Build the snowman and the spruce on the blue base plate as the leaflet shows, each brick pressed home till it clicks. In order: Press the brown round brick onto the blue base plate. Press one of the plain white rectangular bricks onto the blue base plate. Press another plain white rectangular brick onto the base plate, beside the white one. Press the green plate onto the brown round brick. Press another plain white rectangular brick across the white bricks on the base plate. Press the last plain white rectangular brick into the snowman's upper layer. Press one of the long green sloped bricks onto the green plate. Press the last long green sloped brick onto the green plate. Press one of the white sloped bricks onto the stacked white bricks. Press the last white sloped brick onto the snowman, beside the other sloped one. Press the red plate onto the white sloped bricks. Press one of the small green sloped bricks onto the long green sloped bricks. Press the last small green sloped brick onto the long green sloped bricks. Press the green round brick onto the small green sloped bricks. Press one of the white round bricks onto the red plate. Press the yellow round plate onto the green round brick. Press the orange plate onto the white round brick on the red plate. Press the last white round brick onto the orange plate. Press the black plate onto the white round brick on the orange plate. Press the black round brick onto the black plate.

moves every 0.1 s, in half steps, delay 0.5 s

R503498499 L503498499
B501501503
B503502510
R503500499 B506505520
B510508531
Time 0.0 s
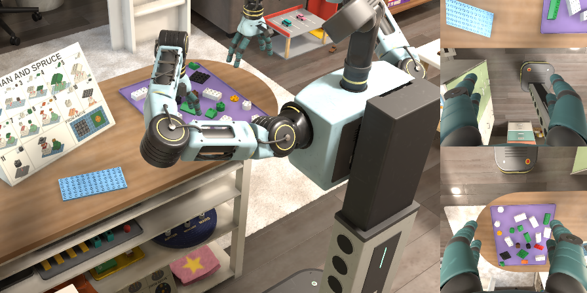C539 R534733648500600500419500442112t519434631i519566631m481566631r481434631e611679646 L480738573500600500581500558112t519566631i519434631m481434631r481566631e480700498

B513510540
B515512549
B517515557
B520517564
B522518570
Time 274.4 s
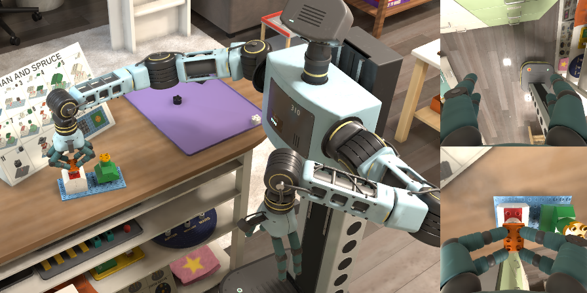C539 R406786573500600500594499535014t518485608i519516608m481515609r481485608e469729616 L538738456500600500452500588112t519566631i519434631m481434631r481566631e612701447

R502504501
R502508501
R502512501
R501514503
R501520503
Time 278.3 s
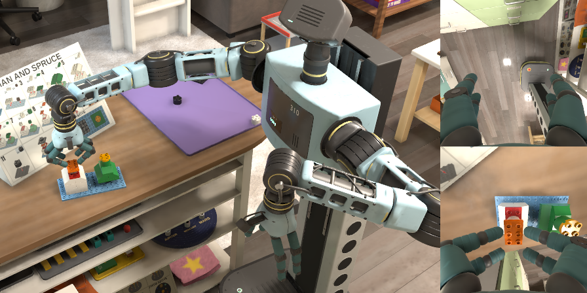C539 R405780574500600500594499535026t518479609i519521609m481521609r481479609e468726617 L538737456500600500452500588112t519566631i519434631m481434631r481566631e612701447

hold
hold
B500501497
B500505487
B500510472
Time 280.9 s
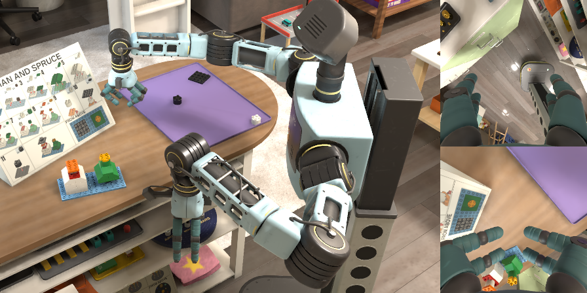C539 R437773635501600500599499484027t518478610i519522610m481522610r481479610e513723641 L493737467500600500502500600112t519566631i519434631m481434631r481566631e553701422

Rt500494499
Rt500497500
R504498500t500501500i500497500m500497500r500503500
R528488505t500513500i500488500m500489500r500512500
R559474514t500512500i500488500m500489500
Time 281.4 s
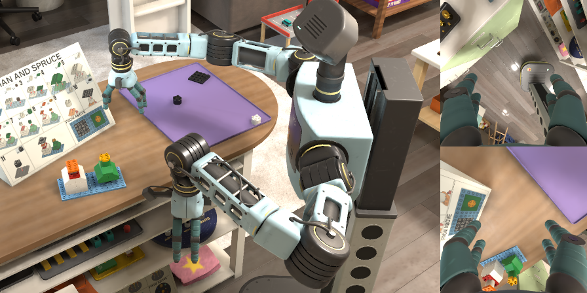C539 R437773634501600500599499484110t519437631i519563632m481564632r481436631e513723641 L493737467500600500502500600112t519566631i519434631m481434631r481566631e553701422

R600466524t500511500i500489500m500489500r500511500
R632468531t500511500i500489500m500490500r500511500
R655474534498502499500t500512500i500489500m500490500r500511500
R665482536t500511500i500489500m500490500r500511500
R669490535t500511500i500489500m500490500r500511500
R669494535t500511500i500489500m500490500r500511500
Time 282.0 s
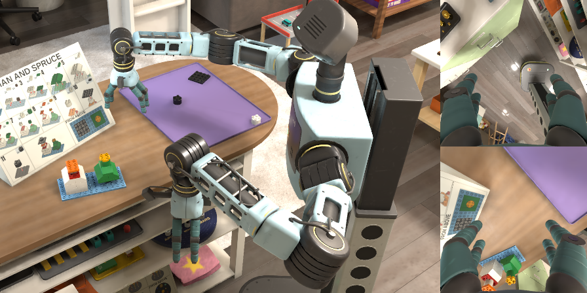C539 R443770636500600500599500484091t519447631i519554631m481554632r481446631e519724649 L493738467500600500502500600112t519566631i519434631m481434631r481566631e553701422

R672498534500502496500t500505500i500489500m500490500r500511500
R672498534t500505500i500496500m500491500r500505500
R672500534i500496500m500496500r500504500
R670500534t500502499i500497499m500498499r500503499
R670502534t500507499i500488498m500490498r500512498e680440483
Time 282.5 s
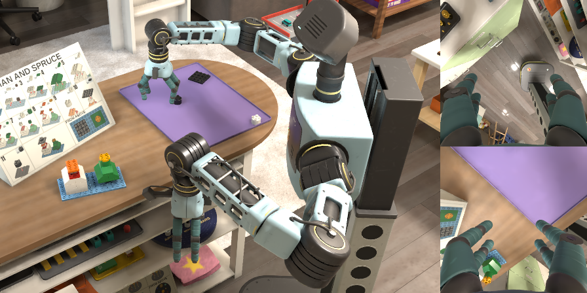C539 R473766643498600500599502483058t519464631i519539632m481540632r481461632e545722669 L493737467500600500502500600112t519566631i519434631m481434631r481566631e553701422

R668506533497502497500t500501500i500499500m500498500r500501500e680446462
R665524531t500499500i500501500e675452443
R656548530e662458428
R641578526499502497500e632464427
R625600523r500499500e597468434
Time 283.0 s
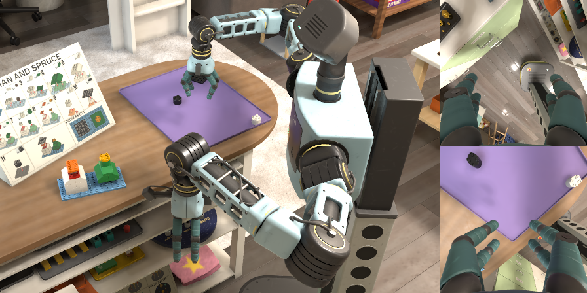C539 R502766649499600501598501482047t519469631i519532631m481533631r481469631e579712673 L494737467500600500502500600112t519566631i519434631m481434631r481566631e553701422

R599610517e560476454
R576610514e530484475
R553594509
R534574506
R521550502
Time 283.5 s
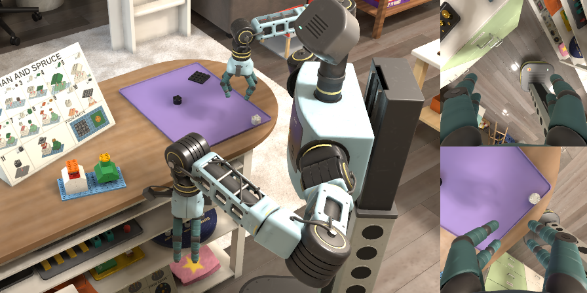C539 R534777656499600500598501481046t519469631i519531631m481531632r481469631e608703661 L494737467500600500502500600112t519566631i519434631m481434631r481566631e553700422

R511530500
hold
hold
hold
hold
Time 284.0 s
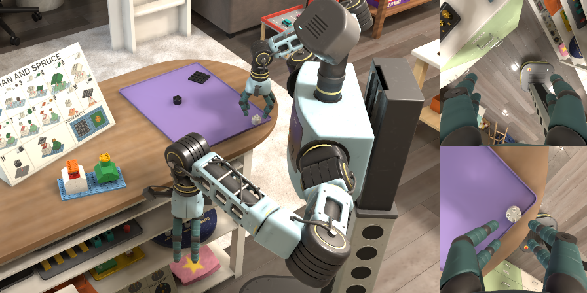C539 R545794658500600500598500481046t519469631i519531631m481531632r481469631e611702659 L494737467500600500502500600112t519566631i519434631m481434631r481566631e553700422

R495516502500504500500t500502500i500497500m500496499r500504499
R490532502500508500500t500510498i500484497m500483496r500517496
R490538502t500505500i500492499m500492499r500508499
R493534501t500514497i500480494m500480494r500520494
Rt500497501i500506501m500507501r500493501
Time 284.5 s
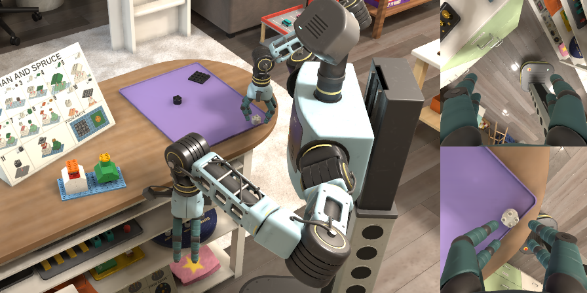C539 R545797658500600500598500481046t519469631i519531631m481531632r481469631e610702659 L494737467500600500502500600112t519566631i519434631m481434631r481566631e553700422

Rt500495501i500508502m500509502r500491502
R502506501t500494501i500510502
Ri500505501
Rt500499500
Rt500501500i500499500
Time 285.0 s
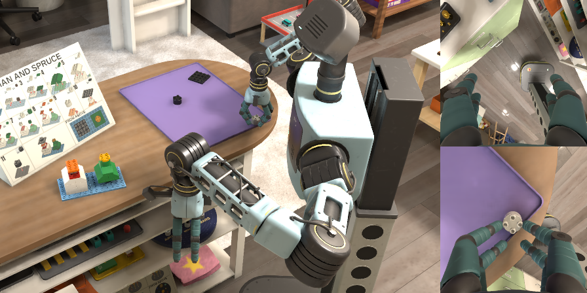C539 R544802658500600500597500477028t519477630i519521629m481515628r481485628e606704662 L494737467500600500502500600112t519566631i519434631m481434631r481566631e553700422

Rt500506500i500494500m500494500r500506500
Rt500512500i500488500m500488500r500512500
Rt500512500i500488500m500488500r500512500
Rt500501500i500495499m500497499r500503499
R500500500t500507496i500481492m500486493r500514493
Rt500519490i500465482m500472483r500527484
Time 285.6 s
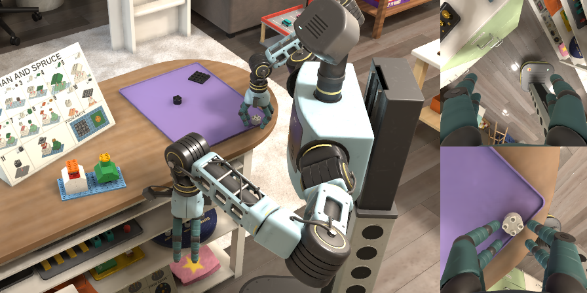C539 R544803658500600500597500477039t519473631i519528631m481527631r481473631e606704663 L494737467500600500502500600112t519566631i519434631m481434631r481566631e553700422

R500494500t500525486i500458474m500465476r500534477
R500458500t500524488i500460476m500476484r500524484e527496483
R500418500t500526488i500456473m500475484r500525484
R503386499i500457474
R503370499
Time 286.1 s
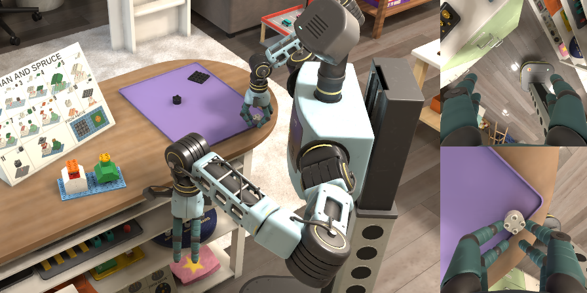C539 R544803658500600500597500477025t519481630i519522631m481507626r481493626e606704663 L494737467500600500502500600112t519566631i519434631m481434631r481566631e553700422

R503366499r500525483e551488456
R503372499
R505406498
hold
R503476499
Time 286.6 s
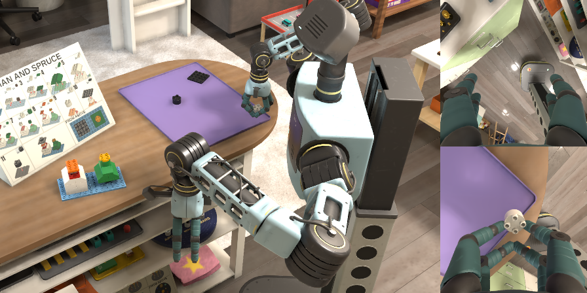C539 R544786658500600501597500477023t519482629i519521631m481505626r481495626e613701657 L494737467500600500502500600112t519566631i519434631m481434631r481566631e553700422

hold
hold
hold
hold
B508499505
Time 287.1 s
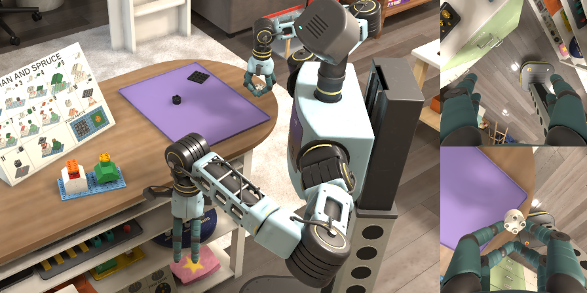C539 R544771658500600500597500478023t519482629i519521631m481505626r481495626e618700652 L494737467500600500502500600112t519566631i519434631m481434631r481566631e553700422

B523498514
B537497524
B546496529
B549495531
B545496529
B535497523
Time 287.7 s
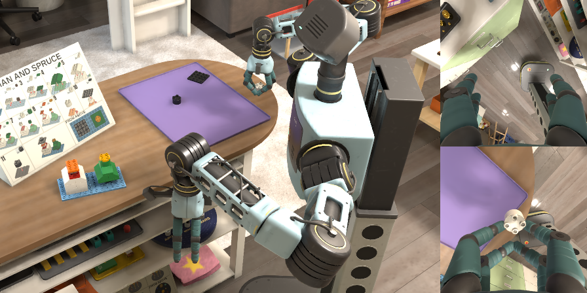C539 R539771658499600500598501479023t519482629i519521631m481505626r481495626e612700653 L493737465499600500500500600112t519566631i519434631m481434631r481566631e551700422

B521498513
hold
R508498501499500502500
hold
hold
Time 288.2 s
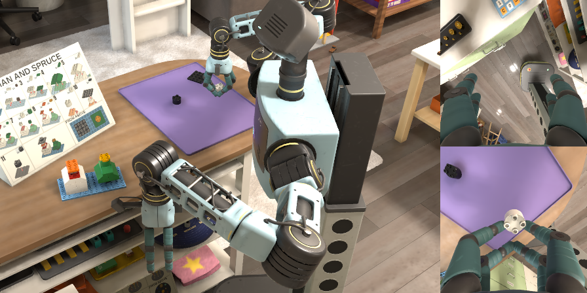C539 R504771655501600500599499489023t519482629i519521631m481505626r481495626e578700657 L476738459501600500491500600112t519566631i519434631m481434631r481566631e541700421

hold
hold
hold
hold
R476490479500490500500
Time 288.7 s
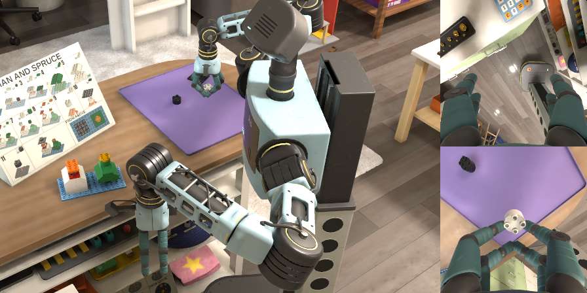C539 R501771654500600500600500490023t519482629i519521631m481505626r481495626e575700657 L476737457500600500489500599112t519566631i519434631m481434631r481566631e540700421

R446482458500480500500
R413480432500468500500
R394482417500462500500
R381486405500456500500e336546573
R377490399499454502500
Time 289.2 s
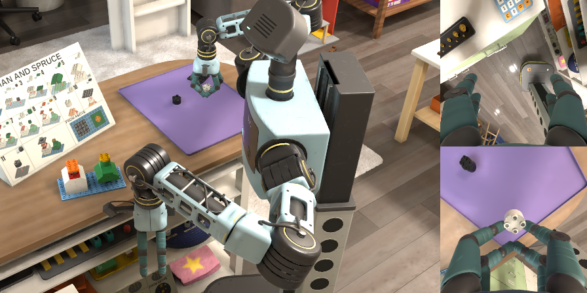C539 R500771653500600500600500491023t519482629i519521631m481505626r481495626e575700658 L476737457500600500489500599112t519566631i519434631m481434631r481566631e540700421

R375494399499454502500
R374498396499454502500
R374498396499454502500
R374498396499454502500
R374498396498454504500
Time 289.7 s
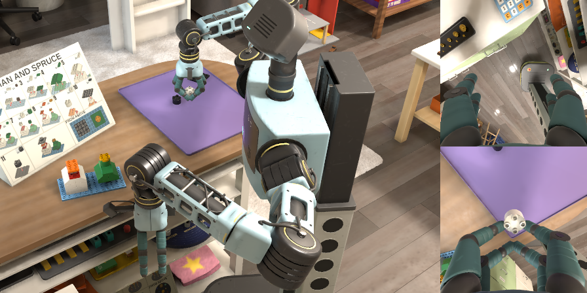C539 R483768640501600500599499513023t519482629i519521631m481505626r481495626e548706671 L475737457500600500489500599112t519566631i519434631m481434631r481566631e540700421

R374500396498454504500
R376500397498454504500
R375500399501454503500e363532402
R375500399501452503500
R373500398500452504500
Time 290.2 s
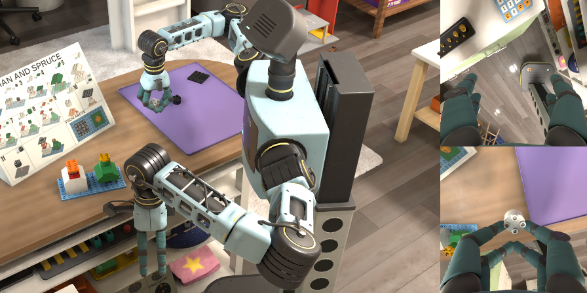C539 R458767621501600500590499543023t519482629i519521631m481505626r481495626e511720669 L475737457500600500489500599112t519566631i519434631m481434631r481566631e540700421

R374506401500452504500
R376512401500454504500
R387520412500458504500
R403526425500464504500
R426528443500472504500i500457473m500475482
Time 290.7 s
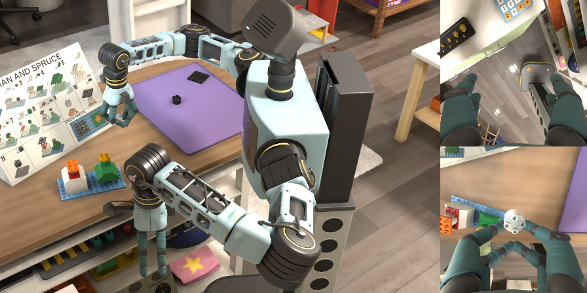C539 R430767599502600500571499571023t519482629i519521631m481505626r481495626e484727650 L475737457500600500489500599112t519566631i519434631m481434631r481566631e540700421

R446526463500480504500
R469522481
R485516494
R495510502500498504500
R498506504
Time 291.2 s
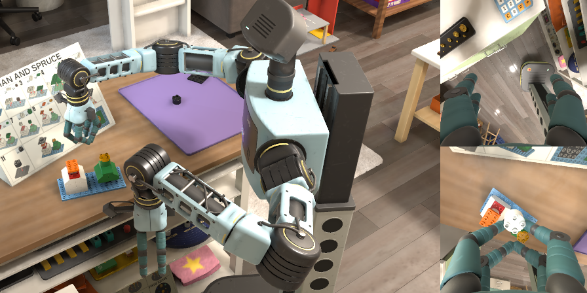C539 R410771582502600500551499586023t519482629i519521631m481505626r481495626e470726626 L475738457500600500489500599112t519566631i519434631m481434631r481566631e540701421

R500504504
hold
R501502503
hold
hold
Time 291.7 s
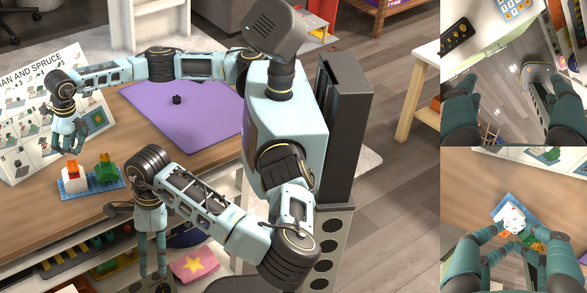C539 R405774578500600500545500590023t519482629i519521631m481505626r481495626e468727621 L475737457500600500489500599112t519566631i519434631m481434631r481566631e540701421

hold
R514496486500500489500
R527494470502500479500
R531494463503500477500
R526496468502498479500
R517500481
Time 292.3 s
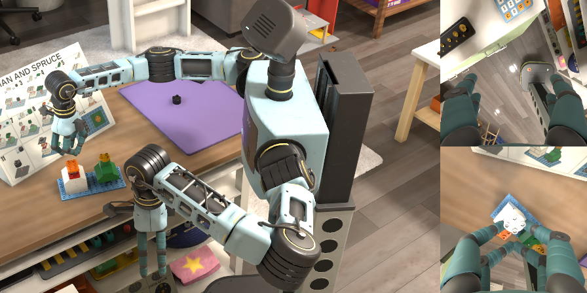C539 R405775579500600500545500590023t519482629i519521631m481505626r481495626e469727621 L475738457500600500489500599112t519566631i519434631m481434631r481566631e540701421

R510504491
hold
R504502502501500498500
hold
hold
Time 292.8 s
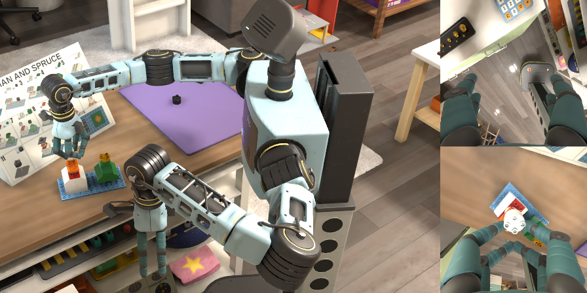C539 R409774573511599501544494590023t519482629i519521630m481505626r481495626e467726614 L475738457500600500489500599112t519566631i519434631m481434631r481566631e540701421

hold
hold
R504508502
R504518502500502500500
R504520502
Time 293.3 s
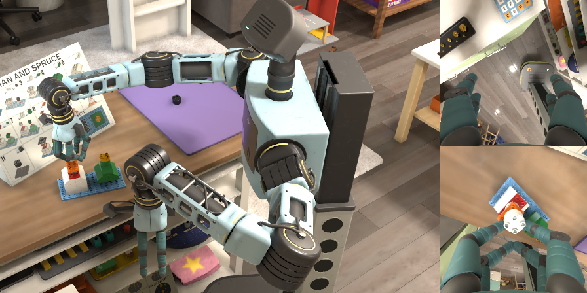C539 R410775572514599502543492590023t519482629i519521631m481505626r481495626e467726613 L475738457500600500489500599112t519566631i519434631m481434631r481566631e540701421

R501516503
R501510503
hold
hold
hold
R504500502
